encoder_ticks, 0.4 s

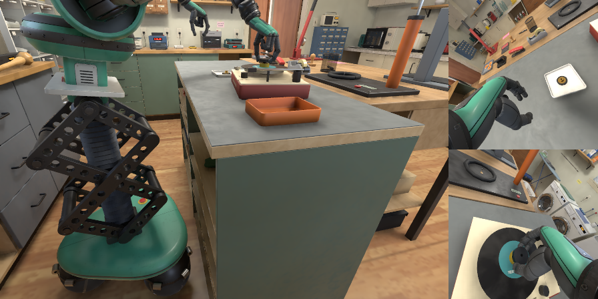R joints 124 26 -116 92 79 -91 115, 579 -144 969, 0 1 -100, 59 -81 -1, 32, tips 17 19 124, 24 66 125, 6 67 125, -10 40 62, -21 40 56. L joints 86 76 -55 118 74 -83 40, 500 298 1048, -1 0 -100, -100 0 1, 35, tips 15 -22 124, 24 -72 125, 6 -72 125, -10 -40 66, -21 -39 60. Torso joints 215. Base. Camera 18 -861 1057, 42 78 -47, 88 -47 1
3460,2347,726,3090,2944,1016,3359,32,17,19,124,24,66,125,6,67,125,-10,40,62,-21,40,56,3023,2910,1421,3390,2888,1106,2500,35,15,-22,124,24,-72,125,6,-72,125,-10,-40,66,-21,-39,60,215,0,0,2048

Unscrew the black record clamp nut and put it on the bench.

3491,2507,718,3235,2857,1265,2997,17,17,48,116,22,50,120,6,53,120,-10,41,58,-21,40,53,3026,2910,1423,3391,2890,1103,2500,35,15,-22,124,24,-71,125,6,-72,125,-10,-40,67,-21,-39,60,213,0,0,2048
